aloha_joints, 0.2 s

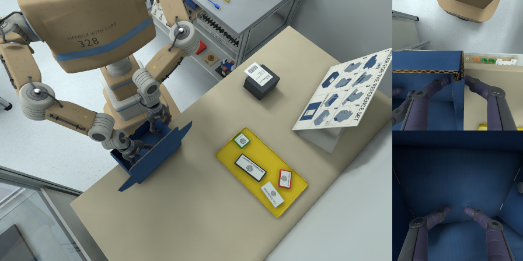R joints 92 3 -120 59 -46 13 48, 516 -73 824, 16 25 -95, -29 94 20, 25, tips 0 -21 146, 0 20 146. L joints 88 -3 -105 78 -72 -13 98, 427 46 828, 23 -2 -97, -29 95 -9, 20, tips 0 18 145, 0 -19 145. Torso joints 490. Base. Camera 873 -12 1860, -33 17 -93, 48 88 -1
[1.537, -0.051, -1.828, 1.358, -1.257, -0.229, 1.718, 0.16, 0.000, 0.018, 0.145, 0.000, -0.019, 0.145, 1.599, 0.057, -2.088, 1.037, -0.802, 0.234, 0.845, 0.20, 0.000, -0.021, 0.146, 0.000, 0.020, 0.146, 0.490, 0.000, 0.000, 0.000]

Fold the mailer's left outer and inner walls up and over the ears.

[1.527, 0.002, -1.817, 1.426, -1.222, -0.263, 1.727, 0.03, 0.000, 0.004, 0.139, 0.000, -0.004, 0.140, 1.678, 0.098, -2.042, 1.106, -0.864, 0.263, 0.860, 0.13, 0.000, -0.016, 0.146, 0.000, 0.016, 0.146, 0.490, 0.000, 0.000, 0.000]
